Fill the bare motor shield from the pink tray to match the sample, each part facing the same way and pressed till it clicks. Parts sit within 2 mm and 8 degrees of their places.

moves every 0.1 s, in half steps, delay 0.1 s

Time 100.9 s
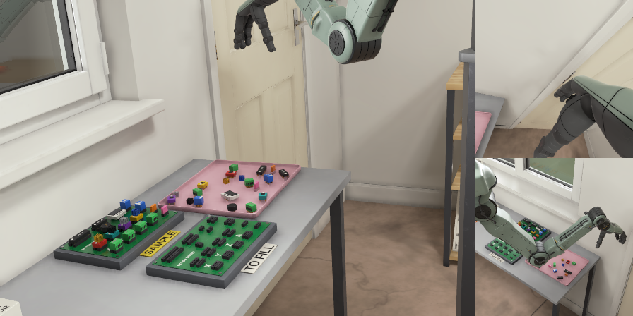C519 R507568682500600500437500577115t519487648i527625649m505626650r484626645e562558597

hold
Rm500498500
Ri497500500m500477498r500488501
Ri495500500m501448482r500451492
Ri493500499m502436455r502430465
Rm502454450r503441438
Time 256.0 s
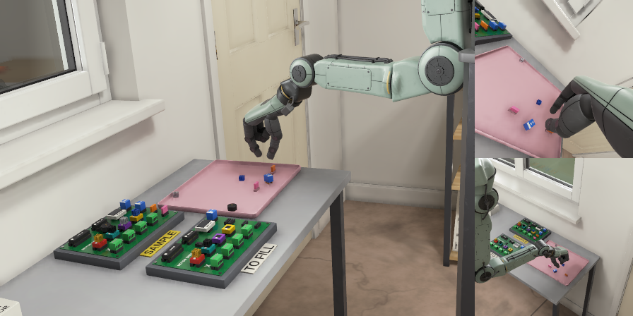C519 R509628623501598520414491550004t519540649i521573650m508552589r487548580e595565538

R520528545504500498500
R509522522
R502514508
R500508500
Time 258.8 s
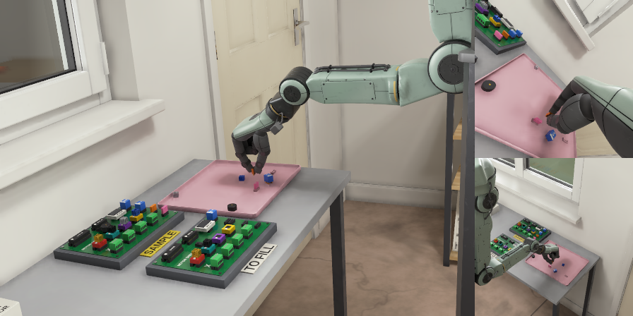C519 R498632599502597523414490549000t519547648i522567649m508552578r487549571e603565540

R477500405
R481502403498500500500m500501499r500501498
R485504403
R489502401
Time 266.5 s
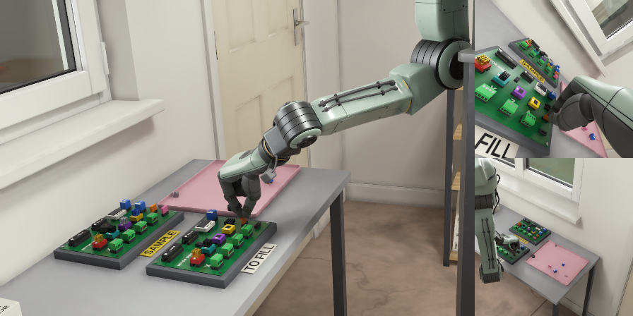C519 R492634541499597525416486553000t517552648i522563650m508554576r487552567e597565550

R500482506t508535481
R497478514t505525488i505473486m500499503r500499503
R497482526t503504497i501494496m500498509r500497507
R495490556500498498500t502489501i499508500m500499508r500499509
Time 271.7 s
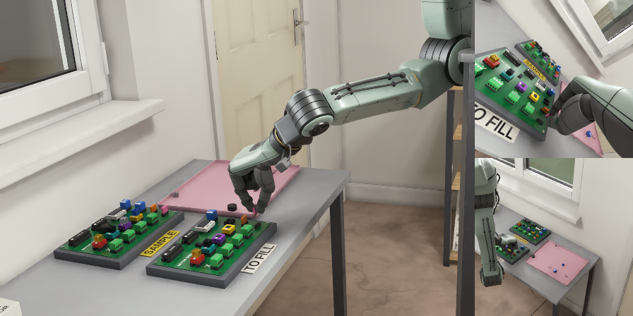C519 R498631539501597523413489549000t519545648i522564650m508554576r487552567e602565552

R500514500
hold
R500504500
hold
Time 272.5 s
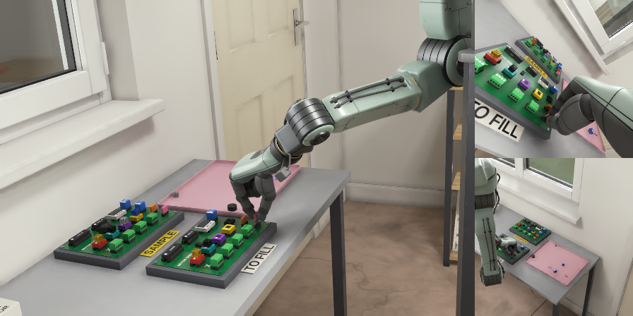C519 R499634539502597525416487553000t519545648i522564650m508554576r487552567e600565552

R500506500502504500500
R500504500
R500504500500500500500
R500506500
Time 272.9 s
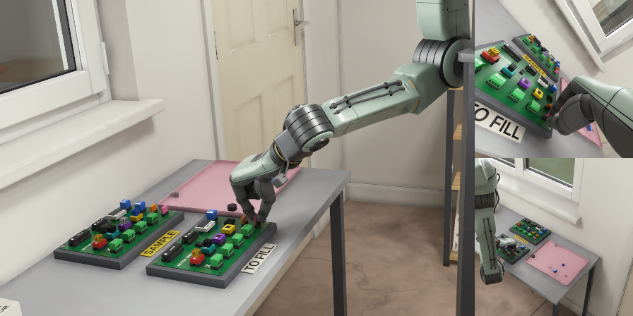C519 R499635539502596526417487554000t519545648i522564650m508554576r487552567e599565551

R500506500
hold
hold
R502506502t503513496i502487496
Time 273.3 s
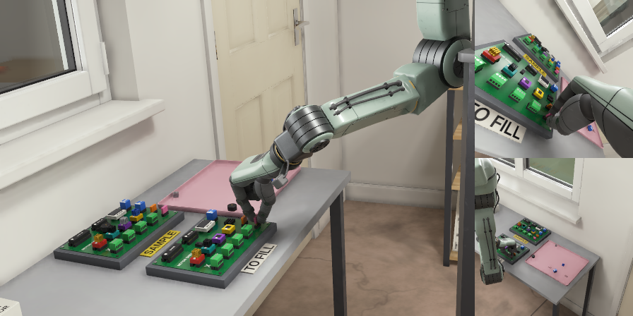C519 R499635539502596526417487554000t519545648i522564650m508554576r487552567e599565551

R502508502t504520493i503480493m500500501r500499501
R502510500t505522492i504477491r500499500
R502512500
R502514502t505522491i504477490
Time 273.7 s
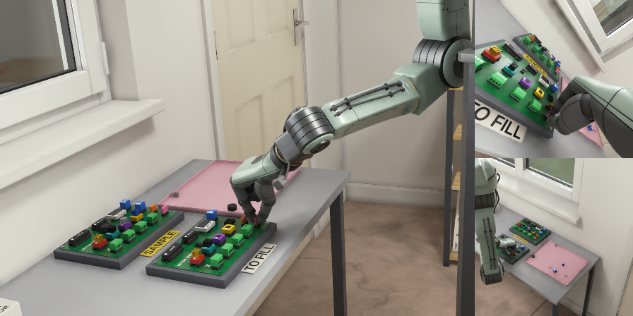C519 R499636539502596526417487554000t519546648i522564651m508554577r487551568e599565551

R502514502m500500499
R502514500
R502514500
hold
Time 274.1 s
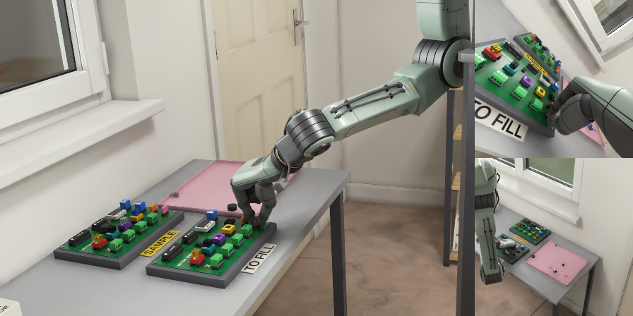C519 R499637539501596526417486554000t519548647i525564651m508554576r487551568e598565551

hold
R500510502t503510497i500487496
R500506502t501500500i499500500
R500502502t500499500i500501500
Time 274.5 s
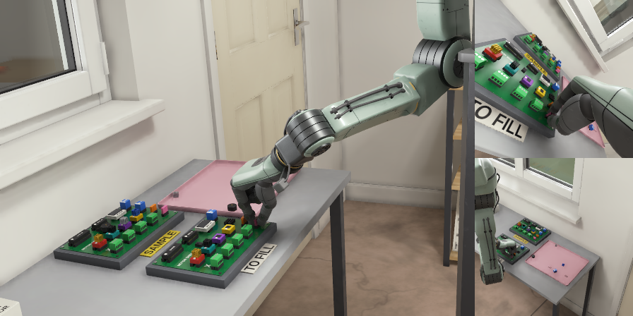C519 R499637538502597526417487554000t518547648i524564651m508554576r487551568e598565551

R500502502
R500500502t501501500i501501500
R500496502t501501499i500503500
R500490500t501498499i500508500
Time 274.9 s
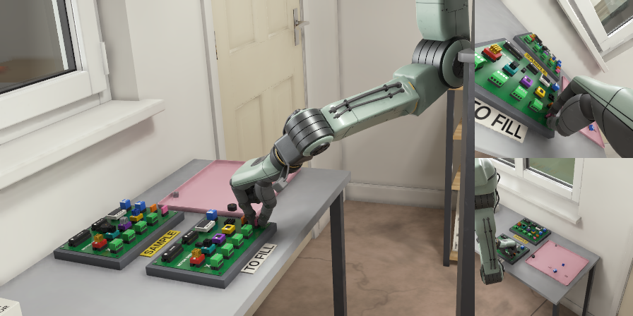C519 R499636539502597526417487554000t518544648i525564651m508554576r487551568e599565551

R500480500t500503499i500503500
R498470508498502500500t500501499i500504498
R495464522496504502500t501496500i499506499m500499504r500499503
R486466547492510504500t501489501i498510500m500498508r500499506
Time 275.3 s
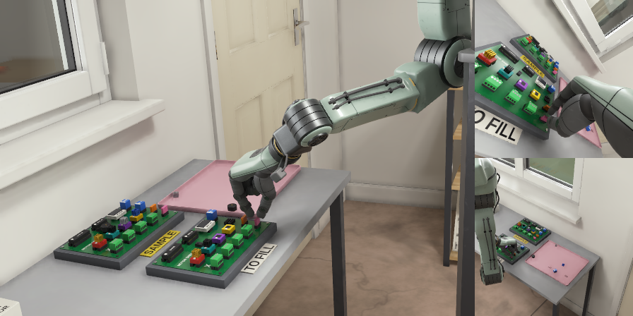C519 R498630541502597524418487556000t519544647i524569650m508554576r487551568e600565552

R478474575488516505500t501487501i497511500m500498509r500499506
R479484589486518507500t500491501i497507500m500499508r500499507
R485492593488516507500t500496501m499500506r500499506
R489498594490516507500t500500501m500500503r500499505
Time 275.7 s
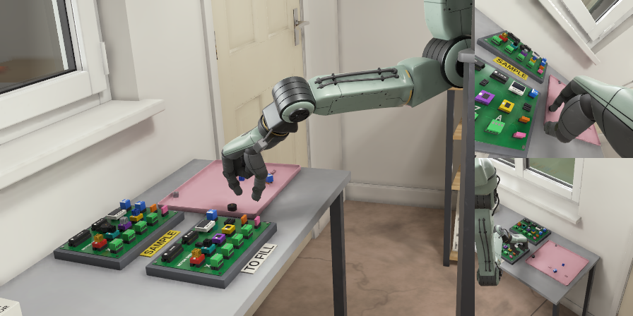C519 R494627558500599514426491566016t519531648i521580650m508552587r487549577e604565548

R497500594490516509500m500501502
R505500594490514509500t500501500
R509500595492514508500
R517500593492516508500
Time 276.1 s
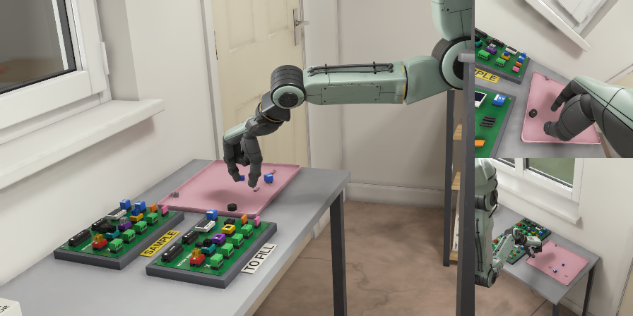C519 R494627579496600505434494575015t519532649i521580650m508553589r487549579e604564543

R525500589492516510500
R534502588492516510500
R538504586492516510500
R544510580492516510500
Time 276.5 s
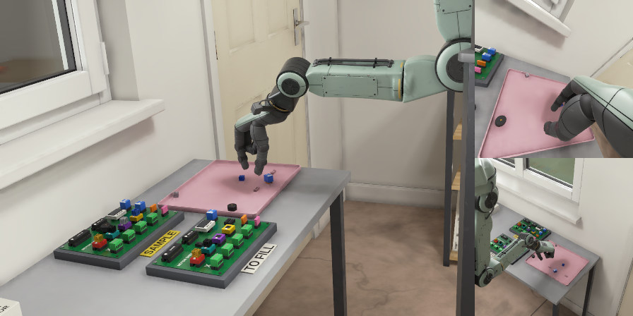C519 R500627598489599497443496582015t519532649i521580650m508553589r487549579e604564538

R548518577492516510500
R543524564493516510500
R534528548496514508500
R521524529498508504500
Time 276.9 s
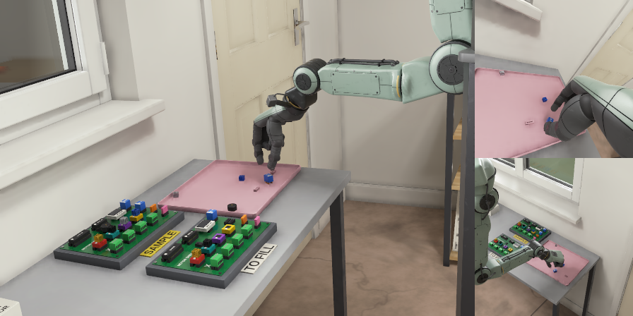C519 R509631611481598492453498588015t519532649i521580650m508553589r487549579e601564534

R509518512
R502512502
R500506500
hold
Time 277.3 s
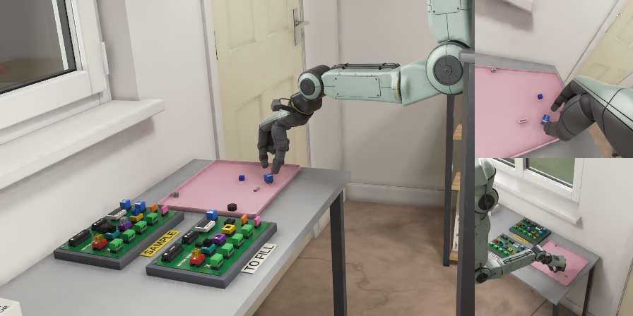C519 R510634613481598492454498589015t519532649i521580650m508553589r487549579e600564534

hold
R494506496
R488514491
R492522494
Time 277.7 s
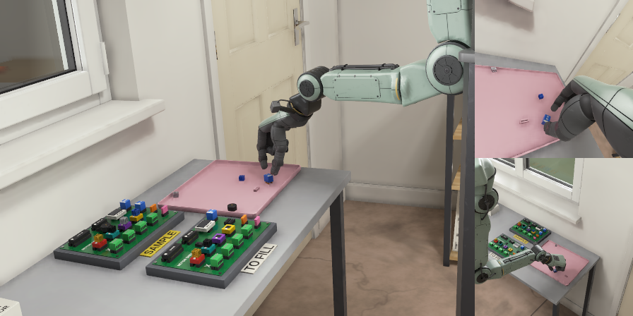C519 R509636612481598492454498589015t519532649i521580650m508553589r487549579e600564535

R498524498t500502500i500498500
R500520500t500505500i500495500
R500512500t500505500
R500506502t500505500i500495500
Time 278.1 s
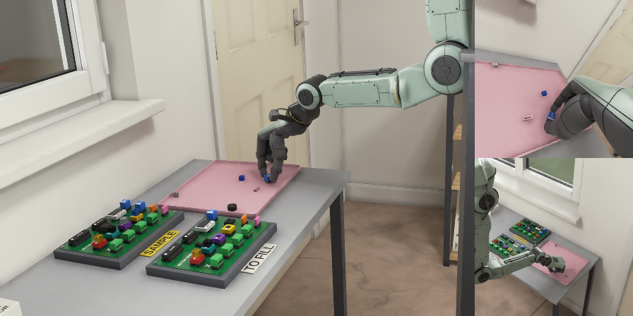C519 R509640612481598492454498589009t520536649i521576650m508553589r487549579e600565536

Rt500505500i501495500
R500500500t500505500i501495500
Rt500503499i500497499
R500498498t501507497i501493497m500500498r500500498
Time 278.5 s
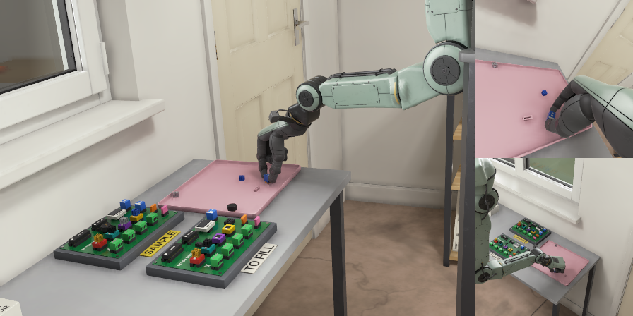C519 R509640612481598492454498589006t520539649i521574651m508553589r487549579e599565536

R494492492500504500500t501512496i502488496m500500496r500500496
R485484483500510500500t502516495i503485495
R475480471500516500500i502485495m500500496r500500496
R468478458500520500500i502485495m500500496r500500497
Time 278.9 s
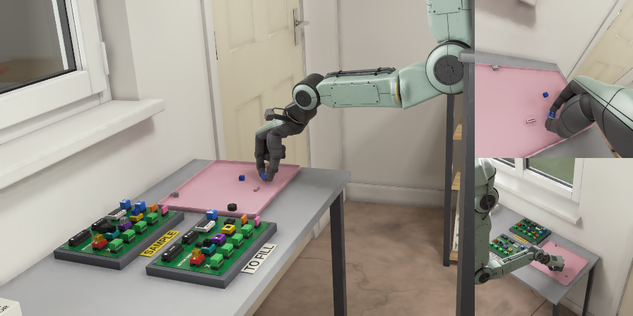C519 R506637608480598494461498592004t520540648i522573650m508553585r487549575e601565537

R464476452500522500500m500500496r500500497
R462476450498522500500m500500496r500501497
R461478444498524500500
R461480438500526500500m500500496r500501497
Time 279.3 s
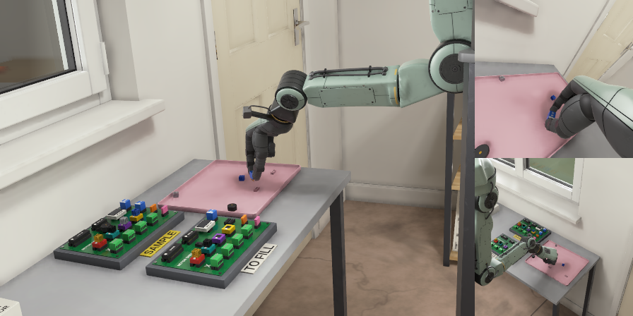C519 R498632597479598498478497597004t520540648i521573650m508553580r487550571e601565541

R463482434500526500500
R464488426498528500500m500501497r500501497
R466496418496530500500
R468500414496532498500
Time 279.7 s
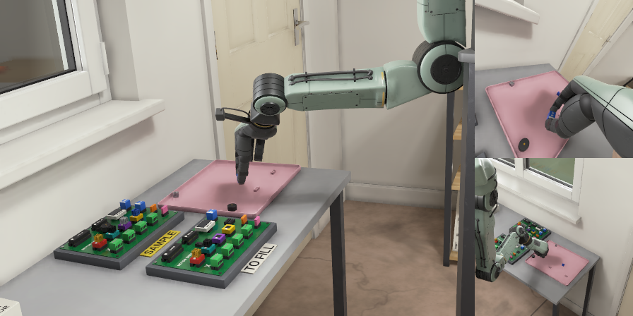C519 R490629581478598503500497600005t520540648i521573650m508554576r487551568e592566546

R473502404496536498500
R475502393496540498500
R484502391498544498500
R491502397498544498500
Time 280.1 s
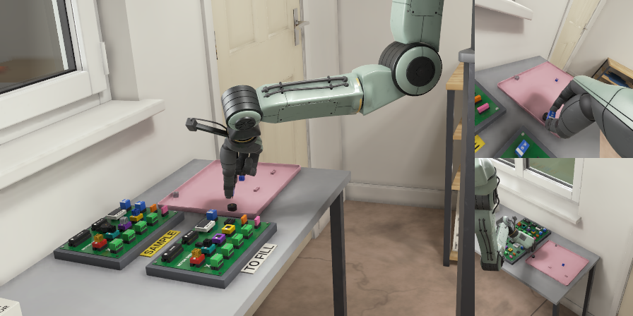C519 R485629560479597510530497595005t520540648i521573650m508554576r487551568e575565542

R496502418496536498500
R497502442496526496500
R500510466494516496500
R501516486496508498500
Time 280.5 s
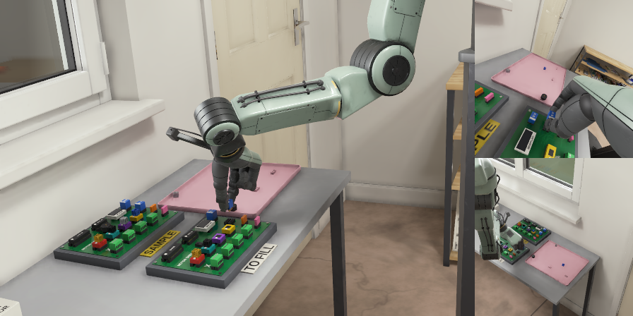C519 R484630546482598513549497587005t520540648i521573650m508554576r487551568e563562537

R500516496
R498514498
R500510500
hold
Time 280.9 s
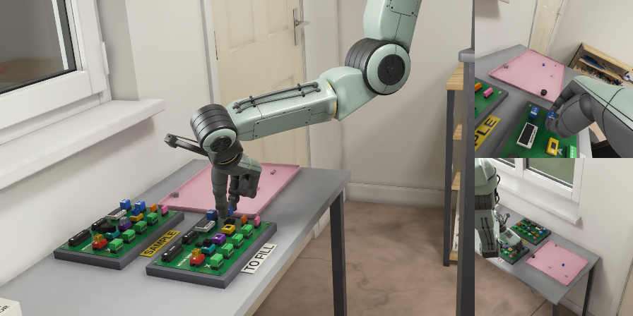C519 R484633545483598513550497586005t520540648i521573650m508554576r487551568e562562536

R502500500498500500500
R500500500
hold
hold
R500502502498504496500
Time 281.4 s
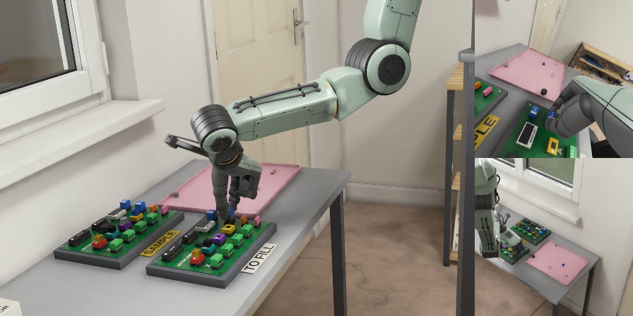C519 R484633545483598512550498586005t520540648i521573650m508554576r487551568e562562537

R498504502498506492500
R498506500498504494500
R500508500
R500510500
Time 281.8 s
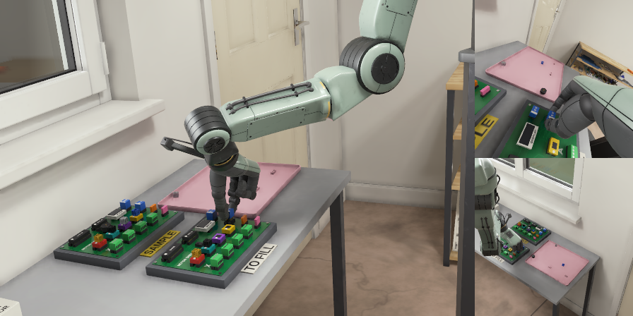C519 R484634545487598512553497585005t520540648i521573650m508554576r487551568e559561536

R502512500
R502512500
R502514500
R502516500
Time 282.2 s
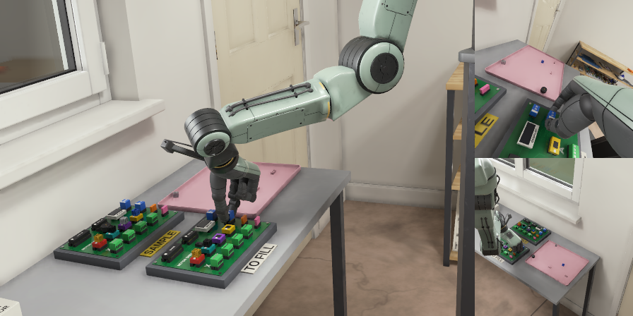C519 R484635545487598512553497585005t520540648i521573650m508554576r487551568e559561536

R504518500
hold
hold
hold
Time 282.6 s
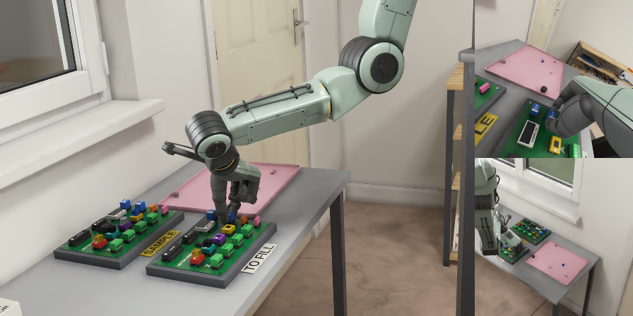C519 R484636545486598512553497585004t520540648i522573650m508554576r487551568e559561536

R500510500t501508498i501492498
R500506500t501500500i500499500
R500504502t500499500i500501500
R500502502t500499500
R500498500i500501500
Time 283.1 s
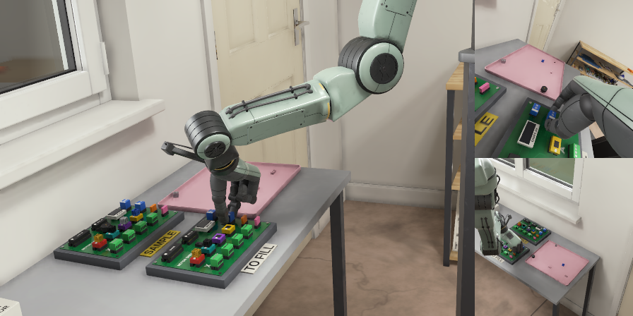C519 R484636545487599511553497585007t520538648i521575650m508554576r487551568e559561536

R500494500t500499500
R500488500t500498500i500501500
R500480502
R501472510t500499500
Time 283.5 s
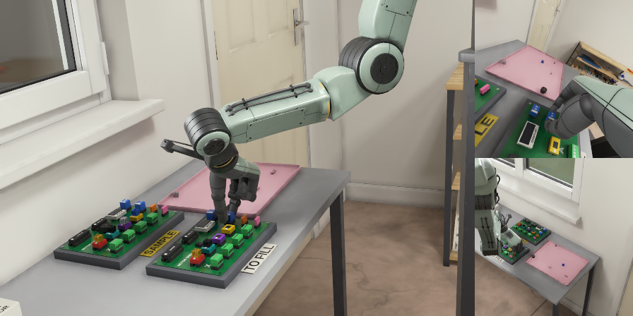C519 R484633546487598511553497585010t520536648i521576650m508554576r487551568e559561536

R503466524500498500500t500501500i500499500m500499503r500499503
R507470558498494496500t500501500i499500500m500498505r500499506
R509478595496492494500m500499509r500497508
R512488617496490494500t499500500r500499507
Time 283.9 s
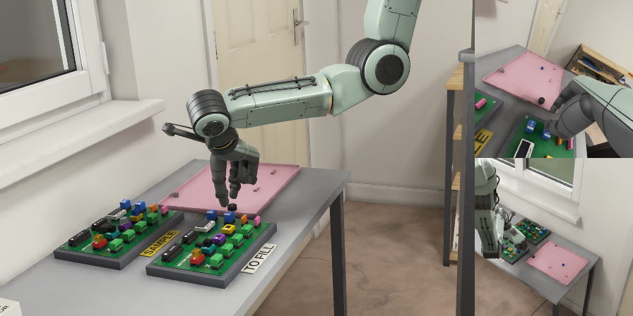C519 R486627558489599509549498587008t520537648i521576650m508552582r487549573e564563541

R514496627498490494500m499501505r500499506
R513500629500488494500m499500503
R513500629500488492500t500499500m500500503r500500502
R513500629500488492500
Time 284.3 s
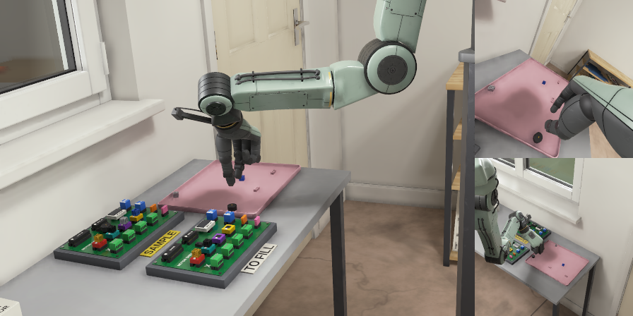C519 R489627586494600505541497591009t519536648i521576650m508552587r487548579e569564547

R513502629500490494500m500500502
R514510625500490494500
R512518615500490494500
R508524588500492496500
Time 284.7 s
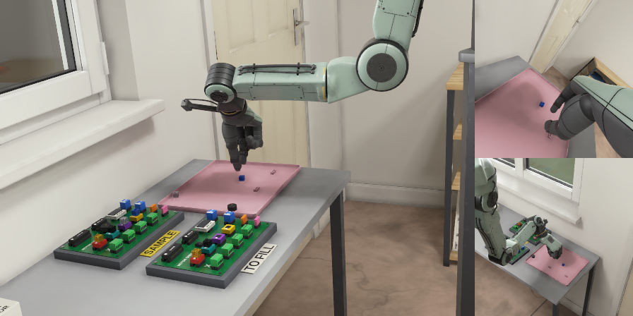C519 R492629612499600503534498594009t519536648i521576650m508552589r487548580e567563553

R505528560502494496500
R502522530
R501516510
R500510502
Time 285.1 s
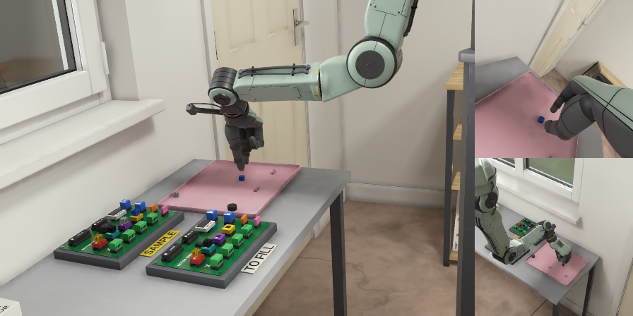C519 R493634621501600503531497595009t519536648i521576650m508552589r487548580e565562556

hold
hold
hold
R494514502
R490528503500502500500
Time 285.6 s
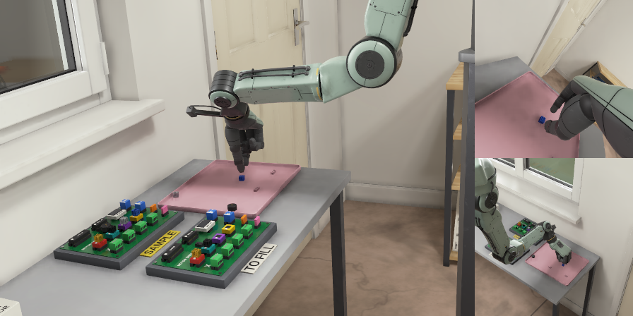C519 R493634621501600504531496595009t519536648i521576650m508552589r487548580e564562556

R492532504
R496528502t500501500i500499500
R500520500t500504500i500496500
R500510500
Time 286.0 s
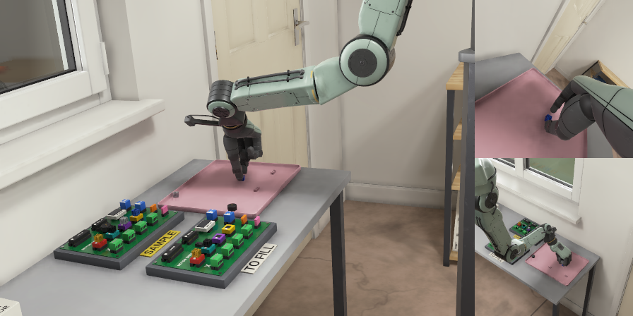C519 R491641622501600504532496595009t519536648i521576650m508552589r487548580e561561557

R500504500t500504500i501495500
Rt500504500i500495500
Rt500504500i500495500
Rt500505500i500495500
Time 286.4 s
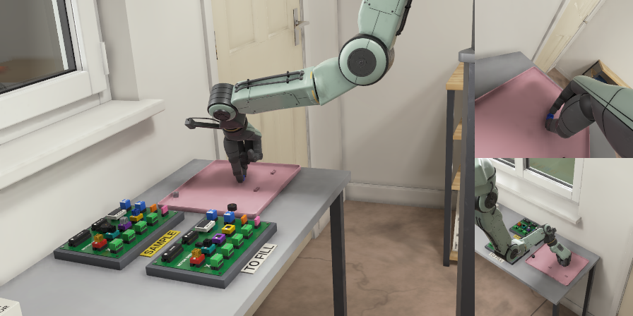C519 R491642621501600504532496595002t519540649i521570650m508552589r487548580e561561557

R502502498t501503499i501497499
R501496490500496500500t501507498i501494498m500500498r500500498
R499486474500488500500t501510497i502490496m500500496r500500496
R495472440500474500500t501510497
